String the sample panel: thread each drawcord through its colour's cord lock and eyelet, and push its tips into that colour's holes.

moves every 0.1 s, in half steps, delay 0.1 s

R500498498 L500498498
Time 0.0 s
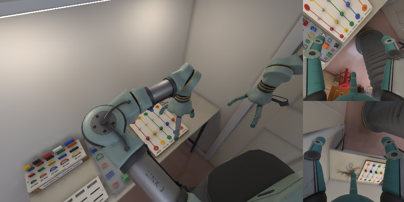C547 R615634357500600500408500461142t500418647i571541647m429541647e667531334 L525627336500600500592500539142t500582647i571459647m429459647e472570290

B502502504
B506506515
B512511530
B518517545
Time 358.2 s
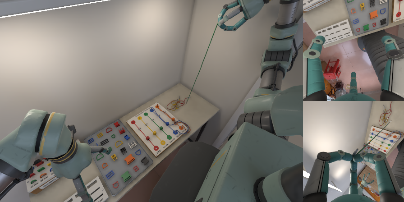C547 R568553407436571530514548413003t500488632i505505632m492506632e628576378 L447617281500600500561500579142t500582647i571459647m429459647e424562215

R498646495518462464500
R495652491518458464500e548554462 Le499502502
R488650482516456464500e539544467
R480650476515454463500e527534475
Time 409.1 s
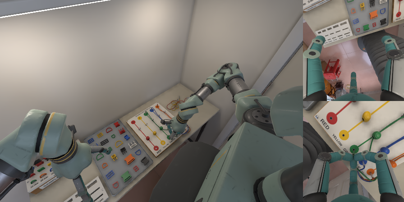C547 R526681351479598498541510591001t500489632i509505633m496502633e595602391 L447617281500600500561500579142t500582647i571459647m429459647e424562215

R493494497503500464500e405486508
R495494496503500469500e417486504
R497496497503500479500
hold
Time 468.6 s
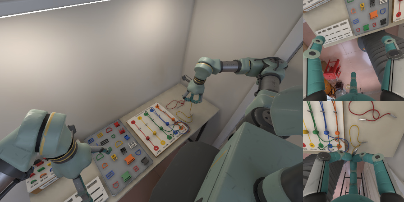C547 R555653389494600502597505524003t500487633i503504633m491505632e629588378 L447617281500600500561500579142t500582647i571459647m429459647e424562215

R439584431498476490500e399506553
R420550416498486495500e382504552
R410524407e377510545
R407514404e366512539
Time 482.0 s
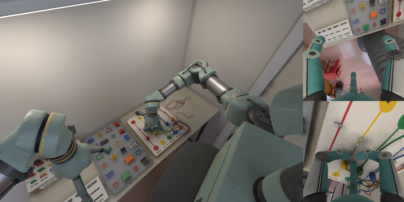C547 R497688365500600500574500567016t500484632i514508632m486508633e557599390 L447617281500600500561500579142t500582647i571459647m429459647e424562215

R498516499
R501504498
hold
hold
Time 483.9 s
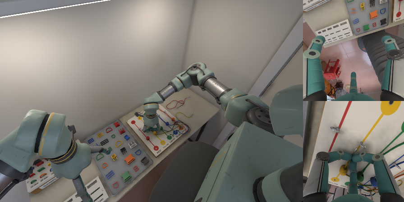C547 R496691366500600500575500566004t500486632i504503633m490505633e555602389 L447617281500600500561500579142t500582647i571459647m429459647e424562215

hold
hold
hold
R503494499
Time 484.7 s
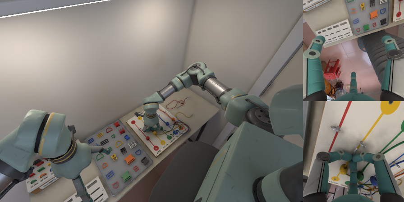C547 R496690366500600500575500566003t500487632i504504632m491505632e556601389 L447617281500600500561500579142t500582647i571459647m429459647e424562215

R499490497500512500500
hold
hold
hold
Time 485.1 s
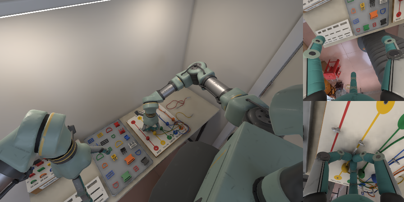C547 R496689365500600500579500562003t500487632i504504632m491505632e556601389 L447617281500600500561500579142t500582647i571459647m429459647e424562215

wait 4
R501498498500510500500
R498500499500520500500
R496500505500518500500
R491498509500510500500
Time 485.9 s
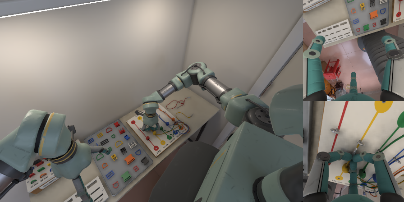C547 R495689365500600500582500557003t500487632i504504632m491505632e556601389 L447617281500600500561500579142t500582647i571459647m429459647e424562215

R490498513
R490498513
R493498510
R496496509
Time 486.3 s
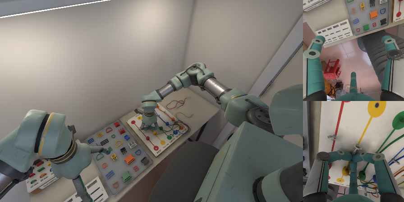C547 R493689367500600500585500553003t500487632i504504632m491505632e555602389 L447617281500600500561500579142t500582647i571459647m429459647e424562215

R495496506
R495496506
R495496506
R495496506
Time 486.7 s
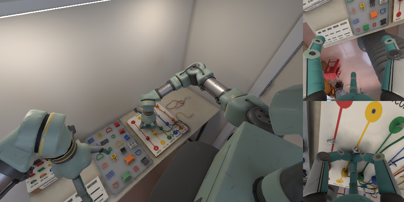C547 R492689369500600500584500554003t500487632i504504632m491505632e554602389 L447617281500600500561500579142t500582647i571459647m429459647e424562215

hold
R499498502
hold
hold
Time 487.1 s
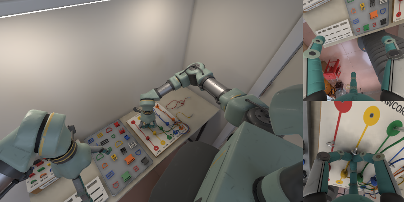C547 R491689370500600500584500554003t500487632i504504632m491505632e554601389 L447617281500600500561500579142t500582647i571459647m429459647e424562215

hold
Rt500501499i498498498m502499498
Rt500501500i499500500m501500500
Rt500498500i501501500m499501500
Rt500497500i503501500m497501500
Rt500496500i503502500m497502500
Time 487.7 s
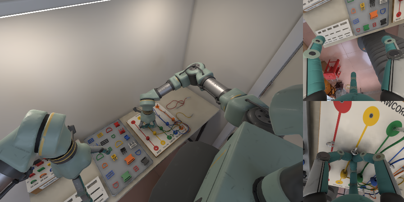C547 R491689370500600500584500554004t500487632i505504633m491506632e554601389 L447617281500600500561500579142t500582647i571459647m429459647e424562215

Rt500498500i505502500
Rt500501500
Ri504501500
R509496495500496500500i503501500
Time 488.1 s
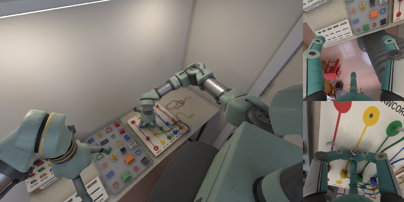C547 R491689370500600500584500554011t500484632i508506632m488507632e554601389 L447617281500600500561500579142t500582647i571459647m429459647e424562215

R519496491500486500500
R525496489502478501500
R526498492502478501500i503501500m499500500
R519502493500486500500i502501500
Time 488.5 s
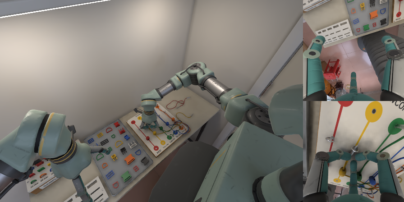C547 R494689369500600500581500559012t500485632i511507632m488507632e555601389 L447617281500600500561500579142t500582647i571459647m429459647e424562215

R510508498
R502510501i501500500
R494506508
R490500513
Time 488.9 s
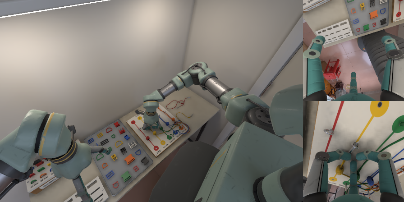C547 R496690369500600500577500564014t500485632i513508632m487507632e557601390 L447617281500600500561500579142t500582647i571459647m429459647e424562215

R488498517t500499501
R489498515
R489496515
R491486511
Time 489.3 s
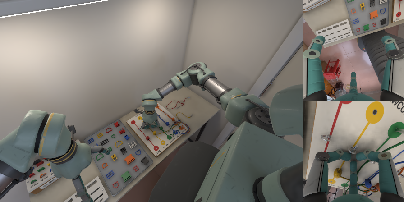C547 R494690372500600500577500564014t500485632i513508632m487507632e556601389 L447617281500600500561500579142t500582647i571459647m429459647e424562215

R495472506
R491464505502496501500t500499502
R484466506500488500500
R480476506500486500500t500501500
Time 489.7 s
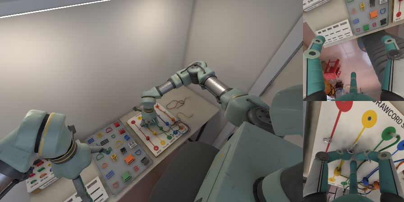C547 R492687373500600500576500565015t500485633i513508632m487507632e555599390 L447617281500600500561500579142t500582647i571459647m429459647e424562215

R487488505500490500500t500500499
R496494500t500500499
hold
hold
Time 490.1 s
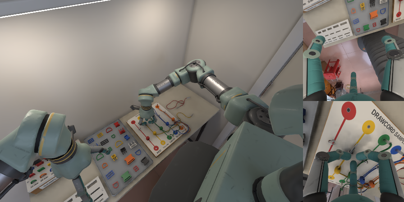C547 R490684374500600500572500569015t500485633i513508632m487507632e553597389 L447617281500600500561500579142t500582647i571459647m429459647e424562215

hold
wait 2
R492500507500494500500t500499500i501500500m499501500
R482502516500488500500
R482508516
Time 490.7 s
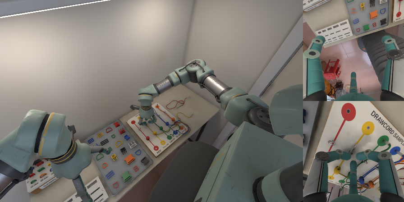C547 R489684375500600500571500571016t500484633i514508632m487508632e553597389 L447617281500600500561500579142t500582647i571459647m429459647e424562215

R490514508
R499520502500498500500
R503522499
R503520497
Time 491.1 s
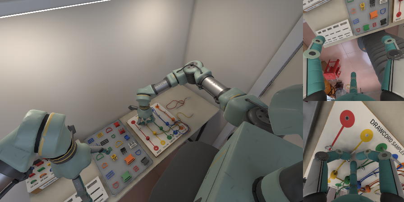C547 R487687377500600500568500573017t500484633i514508632m486508633e550599388 L447617281500600500561500579142t500582647i571459647m429459647e424562215

R503518499
R501510498
hold
hold
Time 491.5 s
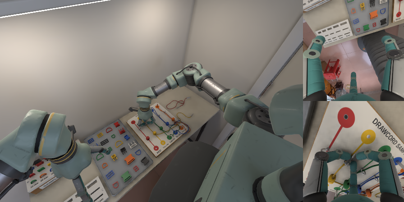C547 R487691377500600500568500574017t500484633i514508632m486508633e550601388 L447617281500600500561500579142t500582647i571459647m429459647e424562215

hold
Rt500505500i496498500m504497500
hold
Rt500505500i496498500m504497500
Rt500499500i501500500m505498500
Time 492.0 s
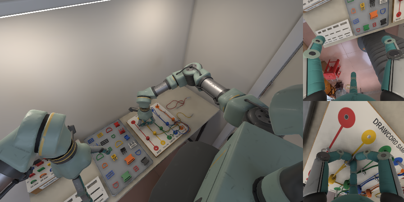C547 R487691377500600500568500574012t500487633i512507633m488507633e550601388 L447617281500600500561500579142t500582647i571459647m429459647e424562215

Ri501500500m505497500
hold
Rt500503498i497498498m501499498
Rt500506497i494496497m502498497
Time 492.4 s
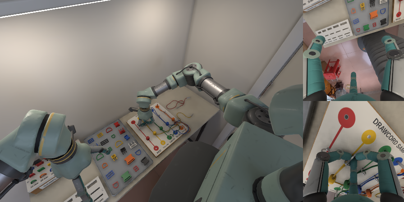C547 R487691377500600500568500574009t500485633i512507633m493505633e550601388 L447617281500600500561500579142t500582647i571459647m429459647e424562215

Rt500508496i492495495m504497495
Ri494496496m504496496
Rm504496496
Ri497496498
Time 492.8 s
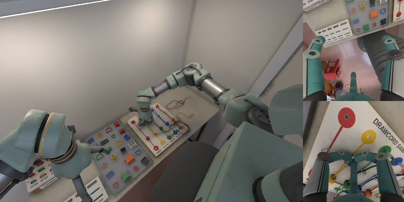C547 R487691377500600500568500574004t500488632i507506631m493505631e550601388 L447617281500600500561500579142t500582647i571459647m429459647e424562215

R494496504500494500500i498496498
R481492513500482500500
R466488526500474500500
R457490538500474500500
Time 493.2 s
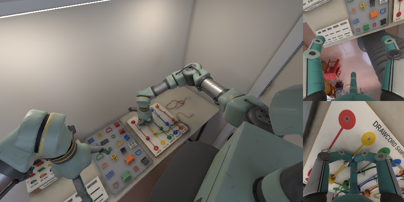C547 R485691378500600500565500576004t500488632i507506631m493505631e549601387 L447617281500600500561500579142t500582647i571459647m429459647e424562215

R452492544502478501500i498495498m504495497
R448494547502480501500
R459496538502484501500
R477504522500490500500
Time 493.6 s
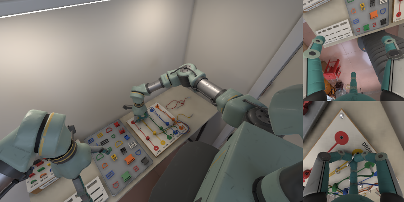C547 R477690385500600500552500585004t500488632i507505631m494505632e541601384 L447617281500600500561500579142t500582647i571459647m429459647e424562215

R495508506
R500506500i498495497m503494496
hold
hold
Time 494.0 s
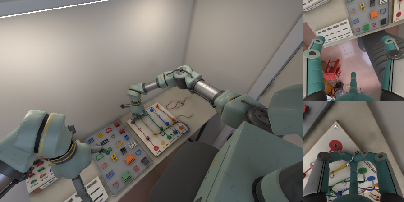C547 R474691389500600500549500587003t500488632i507505631m494505632e538602383 L447617281500600500561500579142t500582647i571459647m429459647e424562215

hold
Rt500503498i499498499m501497498
Rt500501500i500500501m501500500
Rt500499500i501501500m499501500
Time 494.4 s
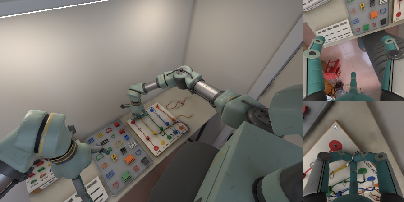C547 R473691389500600500549500587004t500488632i507505631m493504632e538602383 L447617281500600500561500579142t500582647i571459647m429459647e424562215

Rt500497500i503501500m498501500
Rt500496500i504502500m496501500
Rm497501500
Rt500497500
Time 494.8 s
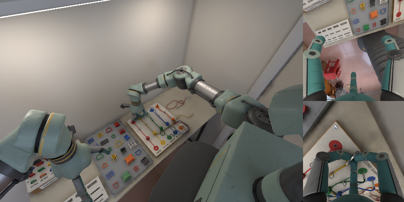C547 R473691389500600500549500587009t500485632i509507631m491506632e538602383 L447617281500600500561500579142t500582647i571459647m429459647e424562215

hold
R503488497
R506470496500504500500
R520460489500518500500t500501500i501500500m497501500
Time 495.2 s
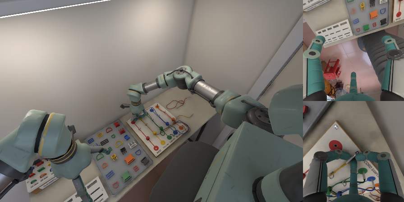C547 R474691388500600500549500587013t500482632i511508631m490507632e538602383 L447617281500600500561500579142t500582647i571459647m429459647e424562215

R539466476500540500500t500502500i502500501
R553482465500554500500m497501500
R555490465500554500500
R539492476500540500500
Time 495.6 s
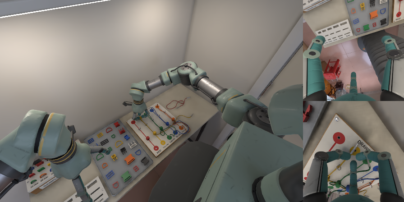C547 R479686385500600500565500576015t500484632i513508632m487507632e544598386 L447617281500600500561500579142t500582647i571459647m429459647e424562215

R521494487500522500500
hold
hold
hold
